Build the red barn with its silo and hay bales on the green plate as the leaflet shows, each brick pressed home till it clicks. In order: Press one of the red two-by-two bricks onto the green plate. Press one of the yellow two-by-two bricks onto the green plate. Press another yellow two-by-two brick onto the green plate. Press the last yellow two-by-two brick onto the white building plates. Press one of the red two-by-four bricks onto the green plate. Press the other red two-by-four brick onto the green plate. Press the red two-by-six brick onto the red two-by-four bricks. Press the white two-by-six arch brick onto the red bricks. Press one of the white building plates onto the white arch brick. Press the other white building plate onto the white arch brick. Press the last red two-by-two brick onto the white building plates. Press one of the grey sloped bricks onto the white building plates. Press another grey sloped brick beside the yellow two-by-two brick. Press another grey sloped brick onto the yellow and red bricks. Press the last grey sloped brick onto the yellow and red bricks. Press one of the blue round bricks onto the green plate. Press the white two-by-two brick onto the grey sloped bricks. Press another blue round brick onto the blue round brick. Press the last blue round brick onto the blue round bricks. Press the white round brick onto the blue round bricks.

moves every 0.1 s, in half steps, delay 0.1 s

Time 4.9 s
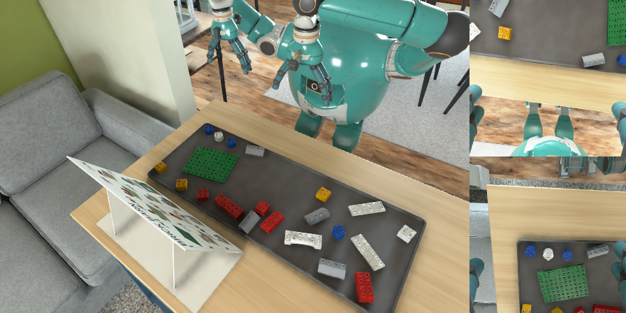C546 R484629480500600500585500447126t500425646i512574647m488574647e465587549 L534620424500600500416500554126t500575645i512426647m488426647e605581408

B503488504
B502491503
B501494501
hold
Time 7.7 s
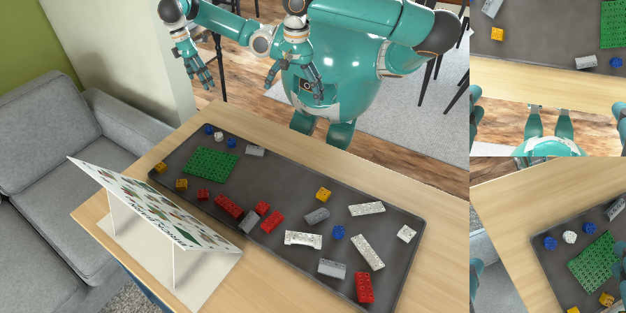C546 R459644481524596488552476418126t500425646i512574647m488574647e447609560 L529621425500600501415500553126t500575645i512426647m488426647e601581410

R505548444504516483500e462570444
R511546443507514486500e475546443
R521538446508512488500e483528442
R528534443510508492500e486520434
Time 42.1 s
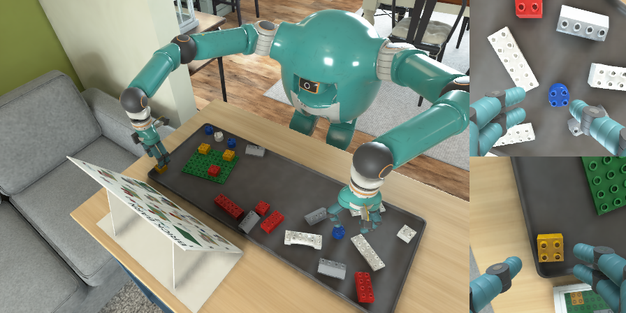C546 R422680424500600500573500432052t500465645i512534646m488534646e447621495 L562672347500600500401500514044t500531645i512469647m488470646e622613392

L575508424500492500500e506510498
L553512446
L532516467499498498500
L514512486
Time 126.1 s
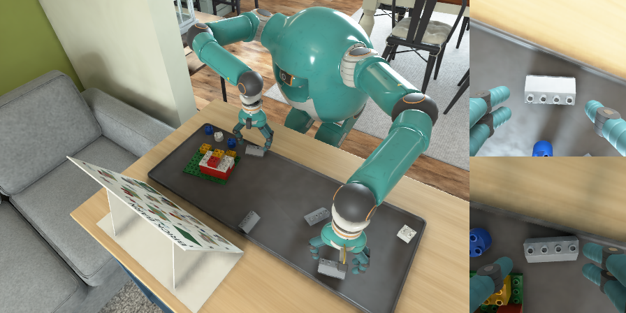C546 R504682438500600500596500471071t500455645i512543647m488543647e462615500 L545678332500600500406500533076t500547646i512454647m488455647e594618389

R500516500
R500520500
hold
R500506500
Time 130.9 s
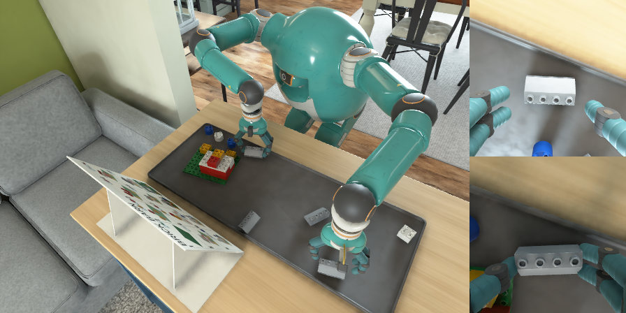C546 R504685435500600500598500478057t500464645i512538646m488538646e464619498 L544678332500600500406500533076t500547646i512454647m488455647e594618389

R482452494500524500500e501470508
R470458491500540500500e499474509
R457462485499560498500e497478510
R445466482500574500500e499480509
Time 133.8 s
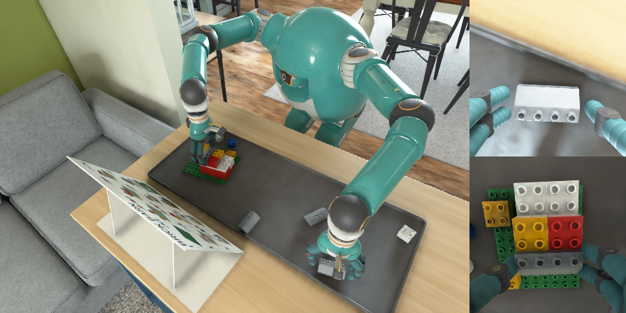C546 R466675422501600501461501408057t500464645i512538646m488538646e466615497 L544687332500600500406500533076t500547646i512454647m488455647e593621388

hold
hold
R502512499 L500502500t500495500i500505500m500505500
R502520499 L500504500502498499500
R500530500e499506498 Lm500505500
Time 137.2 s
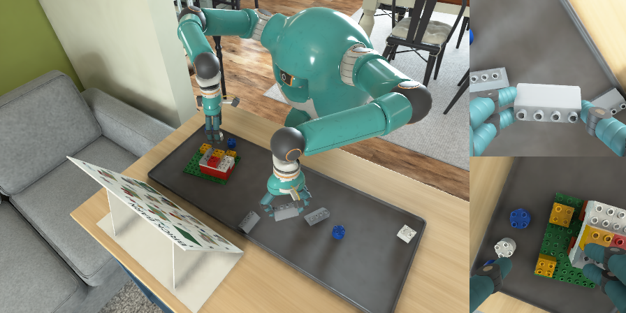C546 R476666442500600500497500400073t500454645i512545646m488544646e456605512 L516670368501600500404500472057t500537645i512463647m488463646e589611390

R542536587500452500500e464506554 L418484601503448501500
R531544561502464499500 L418488601501448502500
R520542537502478499500 L420490600500448500500
R509526516502490499500 L420492600502448499500
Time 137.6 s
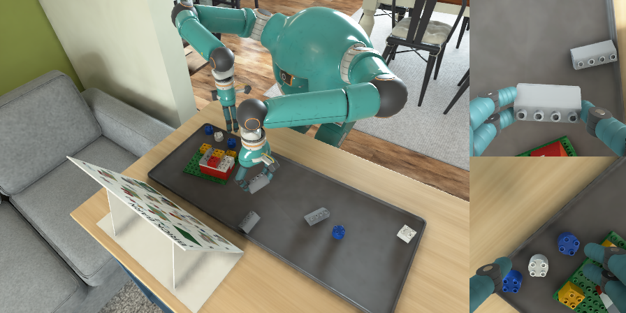C546 R484673458500600500529500404073t500454646i512545646m488544646e448605523 L499667390501600500421501438057t500537645i512463647m488463646e576607393

L420494600501448502500
R500500500 L424498594501452502500e424482536
L433500584500458500500
L453506560500468500500
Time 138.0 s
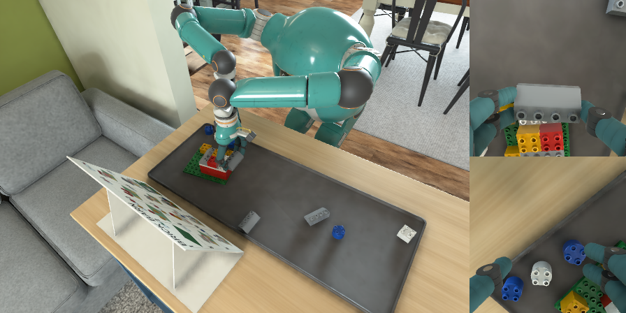C546 R485675459500600500531500405073t500454646i512545646m488544646e447607524 L483666411501600501448501414057t500537645i512463647m488463646e559604399

L472514537501480502500
L487510516503490501500
hold
L500500500
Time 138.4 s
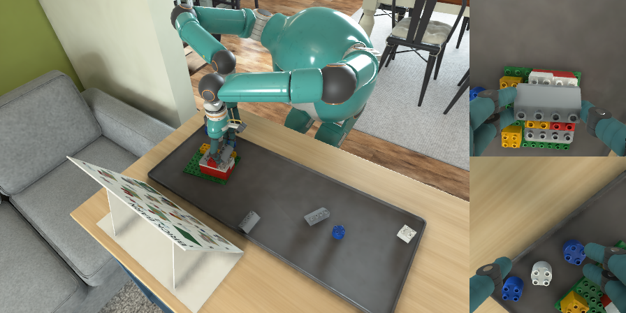C546 R485675459500600500531500405073t500454646i512545646m488544646e447607524 L477667418501600502460502408057t500537645i512463647m488463646e551604403

hold
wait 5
L501504493500504500500
L502510488500506500500
L501518491
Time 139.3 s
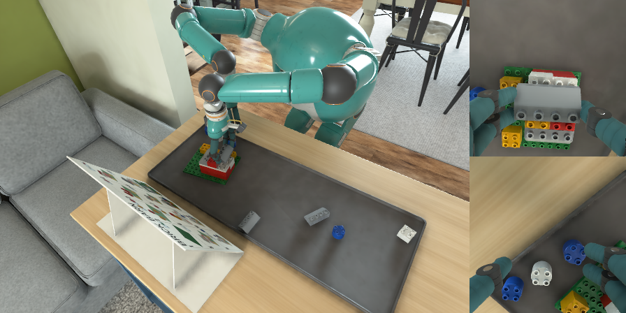C546 R485675459500600500531500405073t500454646i512545646m488544646e447607524 L477668418501600502459502409057t500537645i512463647m488463646e551604403

L501524497
L498522501
L496516502
L496512502
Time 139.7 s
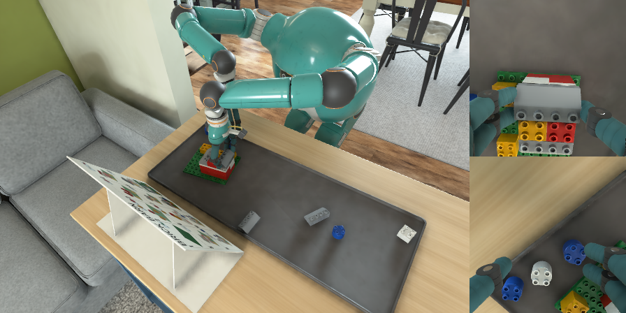C546 R485675459500600500531500405073t500454646i512545646m488544646e447607524 L477672417501600502458502409057t500537645i512463647m488463646e551606402

L498510501
L498506501
hold
hold
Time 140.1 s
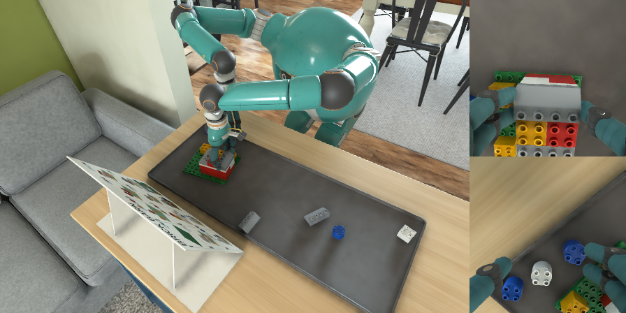C546 R485675459500600500531500405073t500454646i512545646m488544646e447607524 L477674417501600502458502409057t500537645i512463647m488463646e550607402

hold
L497502499
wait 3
L500510500
L500520500
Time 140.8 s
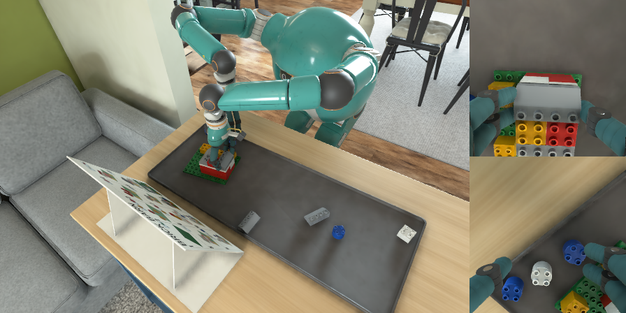C546 R485675459500600500531500405073t500454646i512545646m488544646e447607524 L477674417501600502458502409057t500537645i512463647m488463646e550607402

L500528500
L500534500
L499536498
L499534498
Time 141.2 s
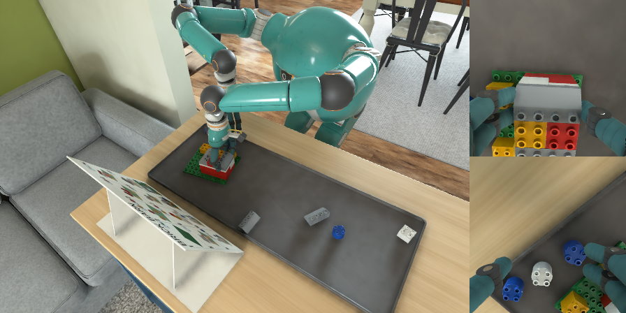C546 R485675459500600500531500405073t500454646i512545646m488544646e447607524 L477675417500600502458501409057t500537645i512463646m488463646e550608402

L499534498499502498500
L499532498
L499524498
L500516500
L500514500
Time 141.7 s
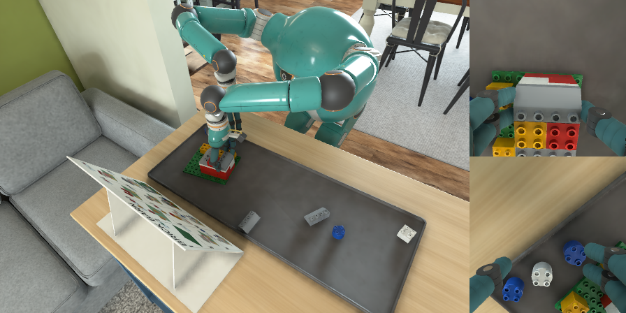C546 R485675459500600500531500405073t500454646i512545646m488544646e447607524 L477675417500600502457502410057t500537645i512463646m488463646e550608402

hold
hold
L499508498t500481496i500515498m500515498
L499502498t500499500i500500501m500500501
L500500500t500502500i500499500m500499500
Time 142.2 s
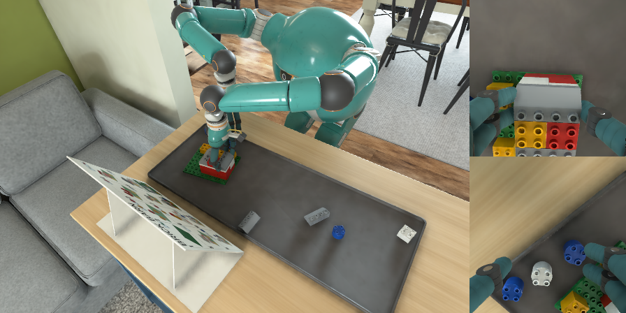C546 R485675459500600500531500405073t500454646i512545646m488544646e447607524 L477675417500600502457502410057t500537645i512463646m488463646e550608402

L500494500t500503500i500498500m500498500
L501472497t500503500i500497500m500497500
L501452493t500506500i500494500m500494500
L510460472500504500500i500495500m500494500
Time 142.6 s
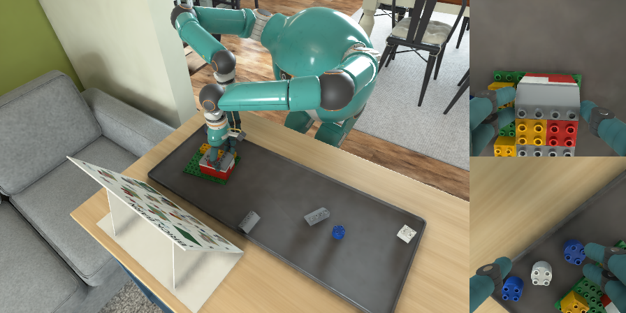C546 R485675459500600500531500405073t500454646i512545646m488544646e447607524 L477672417500600502457502410063t500540645i512460647m488460647e550607402

L520478444500508500500i500497500m500497500
L533490413500512500500t500501500
L541494390500514500500e543504478
L545508378497516499500
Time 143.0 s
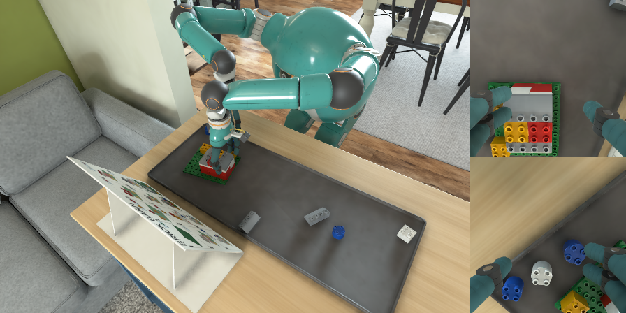C546 R485675459500600500531500405073t500454646i512545646m488544646e447607524 L481666406500600502452501412073t500545645i512456647m488455647e556606400

L545522378497516499500
L545536384498516501500
L541544395498514501500
L529546423498510501500
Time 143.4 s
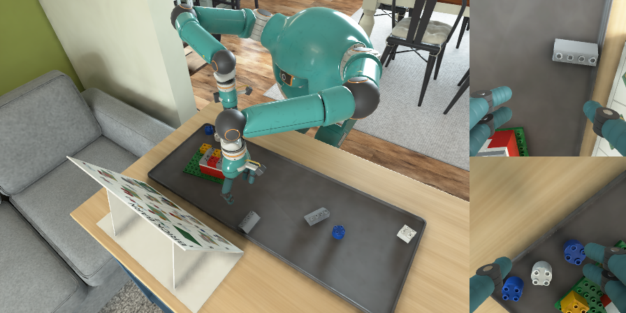C546 R485675459500600500531500405073t500454646i512545646m488544646e447607524 L490670379500600501442501418073t500545645i512456647m488455647e563610395

L516544455499508498500
L506526478
L501510493
hold
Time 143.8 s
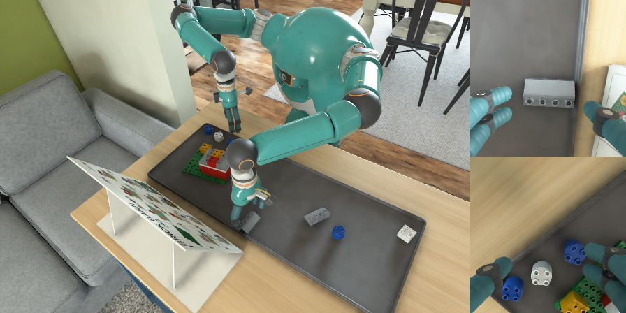C546 R485675459500600500531500405073t500454646i512545646m488544646e447607524 L494679367501600501437501422073t500545645i512456647m488455647e564616393

L501500502
L499502503
L497516503
L495532504499500503500
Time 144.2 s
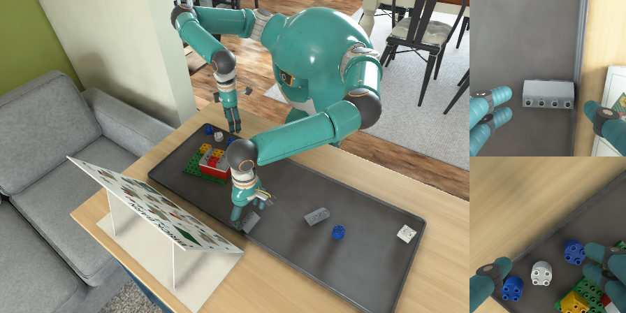C546 R485675459500600500531500405073t500454646i512545646m488544646e447607524 L494679368501600500437501422073t500545645i512456647m488455647e564616393

L497534503
L501526502
L505514507
L509504511
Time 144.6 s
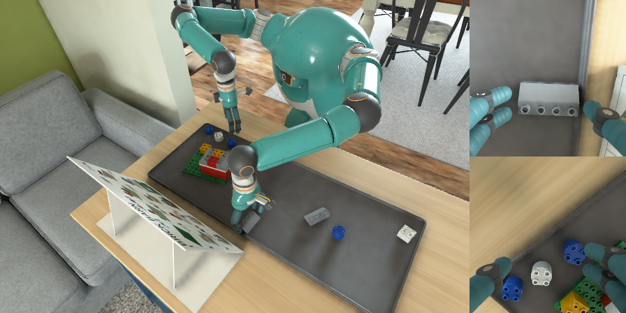C546 R485675459500600500531500405073t500454646i512545646m488544646e447607524 L494685368500600500437500422073t500545645i512456647m488455647e565618392

L510500513
L512500514
L512500514
L510500513
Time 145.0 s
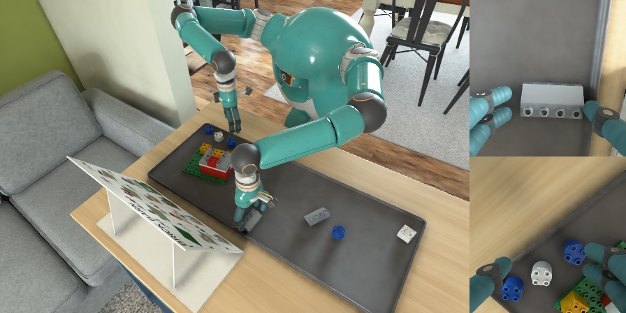C546 R485675459500600500531500405073t500454646i512545646m488544646e447607524 L496686371499600500438499422073t500545645i512456647m488455647e568617392

L506504508
L502508504
Le498498501
hold
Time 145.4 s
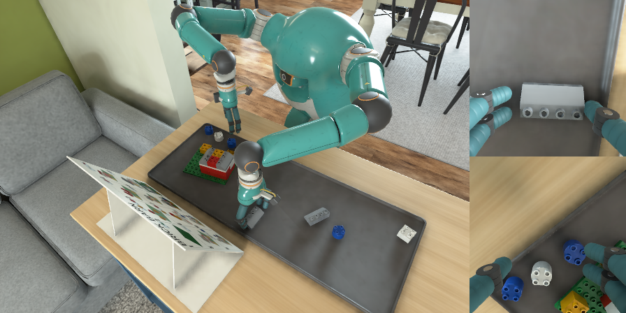C546 R485675459500600500531500405073t500454646i512545646m488544646e447607524 L497687373500600500438499422073t500545645i512456647m488455647e570617391

hold
hold
L498502494501500497500t500495501i500504500m500504500
L497504493i500505500m500505500
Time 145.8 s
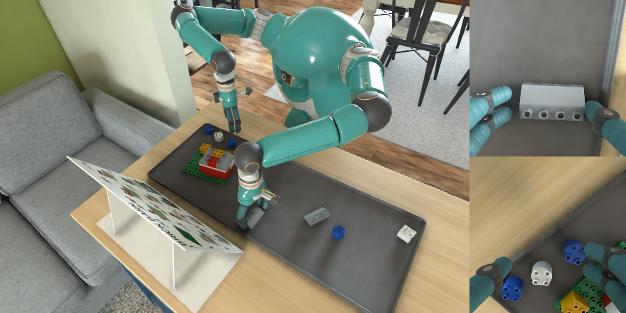C546 R485675459500600500531500405073t500454646i512545646m488544646e447607524 L497687373500600500438500422073t500545645i512456647m488455647e570617391

L498504494t500495500m500505500
Lt500495500i500505500m500505500
Lt500495500i500505500m500505500
Lt500499500i500505500m500505500
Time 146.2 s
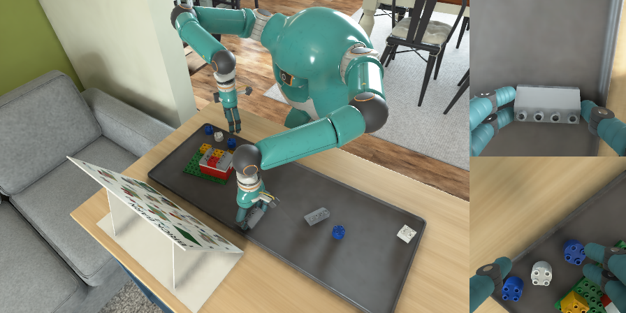C546 R485675459500600500531500405073t500454646i512545646m488544646e447607524 L497687372501600500438501422062t500539646i512461647m488461647e568617392

Lt500494499i500505499
Lt500479495i500515497m500515497
Lt500466490i500524495m500524495
L500492500t500464488i500527494m500527494
L500480500t500464488i500528493m500528493
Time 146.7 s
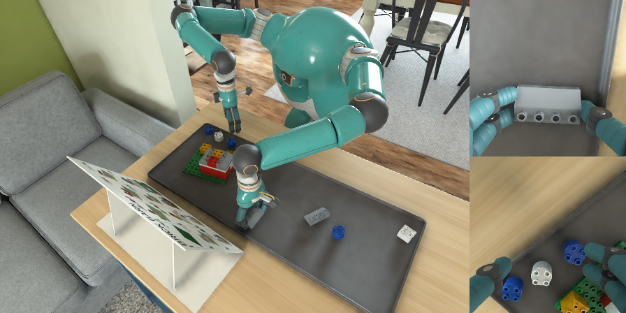C546 R485675459500600500531500405073t500454646i512545646m488544646e447607524 L497687372501600500438501422058t500538645i512463647m488463646e568617392

L497462503i500529493
L494450511500498500500m500529493
L483450533500494500500
L470456560500492500500
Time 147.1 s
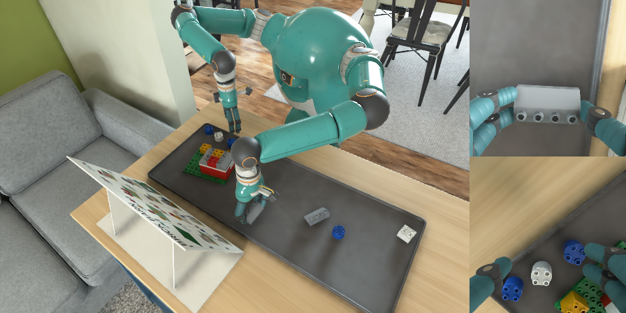C546 R485675459500600500531500405073t500454646i512545646m488544646e447607524 L496679373500600500439500421057t500537645i512463646m488463646e568613393

L456458587500488500500e471468518
L446458604500486500500e459464526
L442460612500484500500
L443462614500484500500
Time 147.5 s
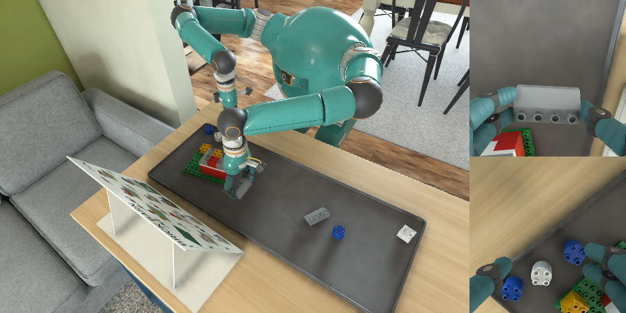C546 R485675459500600500531500405073t500454646i512545646m488544646e447607524 L488671390500600500445500417057t500537645i512463646m488463646e563608396

L445470609500484500500
L451480598502486499500
L465498568502490499500
L478508541
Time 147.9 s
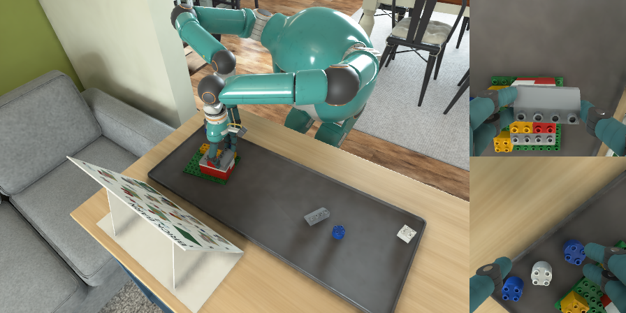C546 R485675459500600500531500405073t500454646i512545646m488544646e447607524 L477664413501600500455501411057t500537645i512463646m488463646e551604403

L491510519500498500500
hold
hold
hold
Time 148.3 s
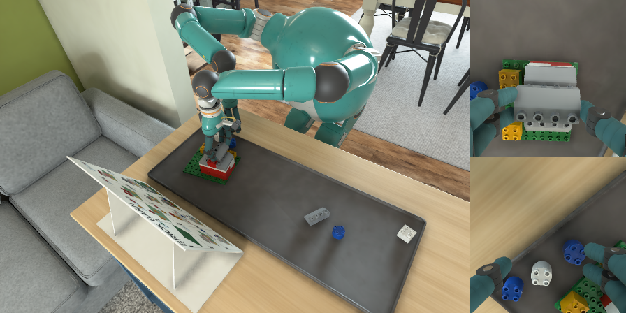C546 R485675459500600500531500405073t500454646i512545646m488544646e447607524 L474666419501600500457501410057t500537645i512463646m488463646e547604405

L498510496503500501500
L498518494503500503500
L498518496
L499512498
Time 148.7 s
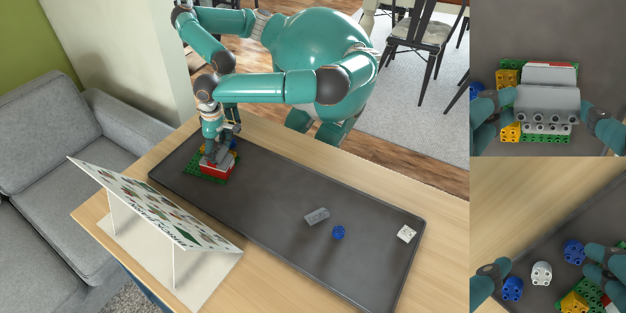C546 R485675459500600500531500405073t500454646i512545646m488544646e447607524 L474668419500600502457501410057t500537645i512463646m488463646e548605405

hold
L500502500
hold
hold
L499502503
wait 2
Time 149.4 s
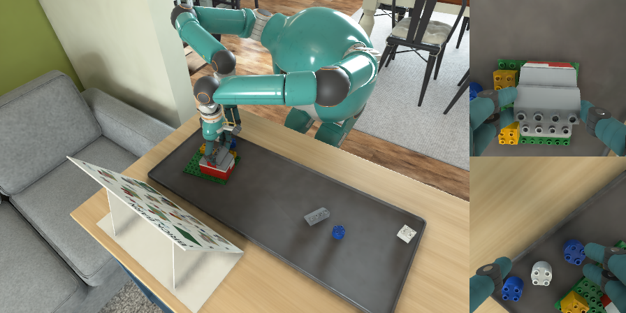C546 R485675459500600500531500405073t500454646i512545646m488544646e447607524 L474669419500600502457501410057t500537645i512463646m488463646e548606404

hold
hold
L500510500
L500518500
L500526500
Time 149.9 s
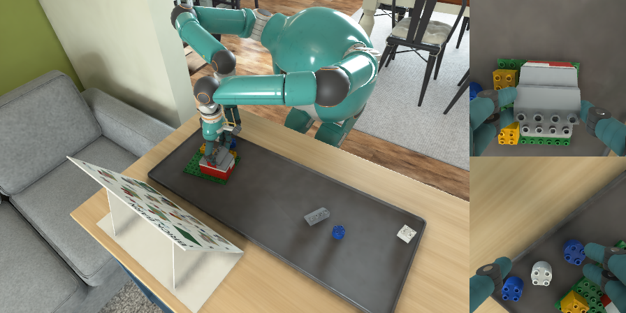C546 R485675459500600500531500405073t500454646i512545646m488544646e447607524 L473669419500600501457501410057t500537645i512463646m488463646e548606404

L500534500
L500536500
L500534500
hold
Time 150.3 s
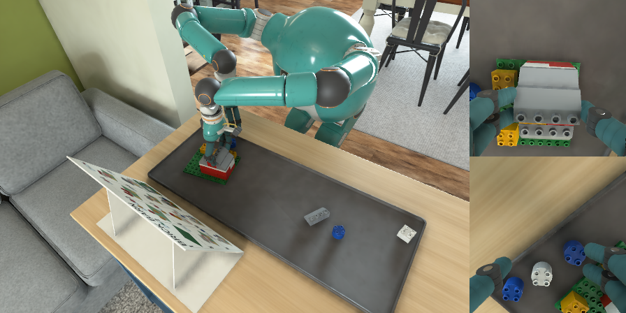C546 R485675459500600500531500405073t500454646i512545646m488544646e447607524 L474670419499600501457501410057t500537645i512463646m488463646e548607404

L500532500
L500524500
L500516500
L500514500
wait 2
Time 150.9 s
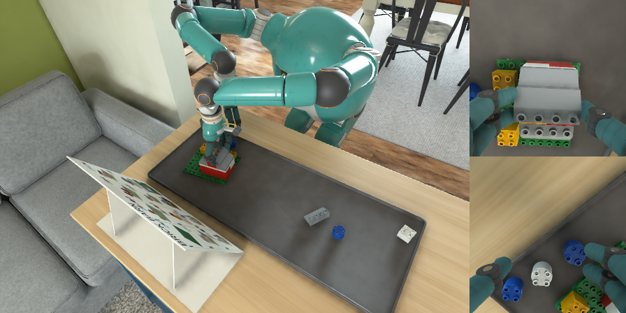C546 R485675459500600500531500405073t500454646i512545646m488544646e447607524 L474670419500600502457501410057t500537645i512463646m488463646e547607404

L498508501t500481496i500514498m500514498
L498502501t500499500i500501500m500501500
L500498500t500501500i500499500m500499500
L500492500t500502500i500498500m500498500e500488504
L502472499t500503500i500497500m500497500
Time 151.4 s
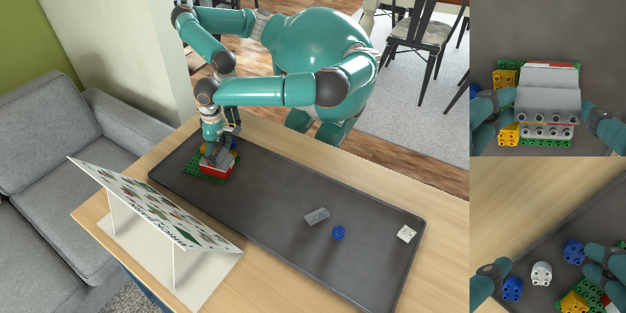C546 R485675459500600500531500405073t500454646i512545646m488544646e447607524 L474670419500600502457502410061t500539645i512462646m488462646e547606404

L507452495t500507500i500492500m500492500
L528460480500506500500t500508500
L552480464500516500500t500506500
L580492443500524500500i500498500
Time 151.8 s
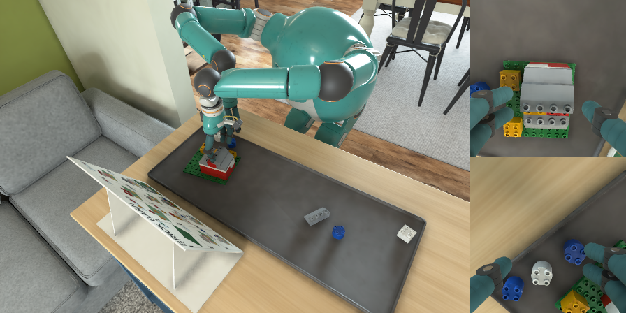C546 R484675459500600500531500405073t500454646i512545646m488544646e447607524 L476663417500600501455501410073t500545645i512456646m488456646e551602404

L601494430500528500500
L612496424499532498500
L613500423499532498500
L613508423499532498500e613512480
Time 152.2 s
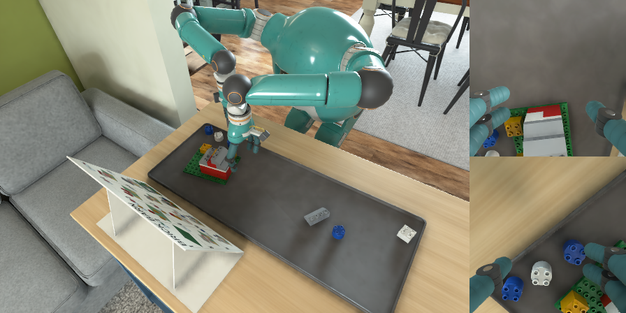C546 R485675459500600500531500405073t500454646i512545646m488544646e447607524 L496661403500600501438500421077t500548645i512454646m488454646e571603395

L613518423499532498500e612514489
L613532423499534498500e608522495
L613544423499534498500e600526500
L607548428500530500500
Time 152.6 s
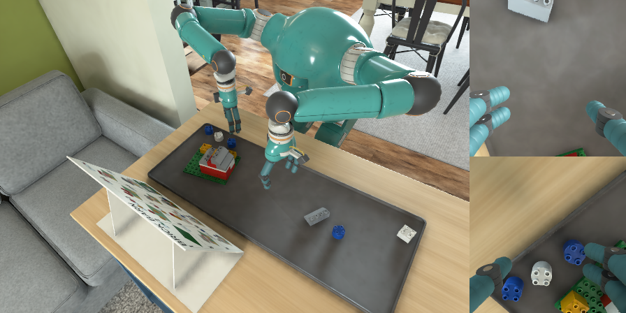C546 R485675459500600500531500405073t500454646i512545646m488544646e447607524 L520665385500600500421500439077t500548645i512454646m488454646e596607392

L596548435500528500500
L571548451499522498500
L544544469499512498500
L519526488500506500500
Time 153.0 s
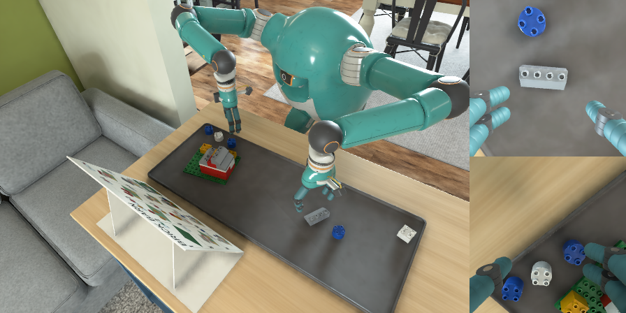C546 R485675459500600500531500405073t500454646i512545646m488544646e447607524 L540675371500600500410500456077t500548645i512454646m488454646e612612393

L505508496
hold
hold
hold
L500500500
